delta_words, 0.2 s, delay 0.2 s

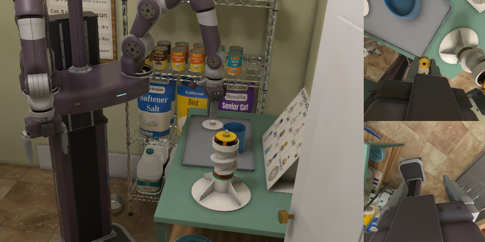R -386 695 1120, 0 100 0, -84 0 -55, 94. L 140 734 1504, 0 100 1, 21 1 -98, 28. Base. Camera 968, 1 46 89, 100 -3 0

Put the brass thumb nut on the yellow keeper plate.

R right 0 tipaway 0 L right 14 up 51 near 78 ccw 26 close 27 B500500500
